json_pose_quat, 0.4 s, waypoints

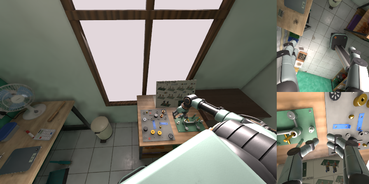R 343 -521 124, 3 11 -99, 43 90 11, 20, tips 0 -19 146, 12 18 147, -12 18 147. L 389 452 521, 1 -1 -100, 0 -100 1, 126, tips 0 75 145, 12 -74 147, -12 -74 147. Base. Head -26 46. Camera 125 -36 862, 63 -30 -72, -43 -90 0
{"right": {"position": [0.343, -0.521, 0.124], "rotation": [0.005, 0.222, 0.973, 0.055], "gripper": 0.020, "thumb": [0.000, -0.019, 0.146], "index": [0.012, 0.018, 0.147], "middle": [-0.012, 0.018, 0.147]}, "left": {"position": [0.389, 0.452, 0.521], "rotation": [0.003, 1.000, 0.000, 0.006], "gripper": 0.126, "thumb": [0.000, 0.075, 0.145], "index": [0.012, -0.074, 0.147], "middle": [-0.012, -0.074, 0.147]}, "base": [0.000, 0.000, 0.000], "head": [-0.449, 0.801]}

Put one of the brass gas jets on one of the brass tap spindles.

{"right": {"position": [0.358, -0.378, 0.061], "rotation": [0.008, 0.216, 0.976, 0.030], "gripper": 0.019}, "left": {"position": [0.389, 0.453, 0.521], "rotation": [0.004, 1.000, 0.000, 0.007]}}
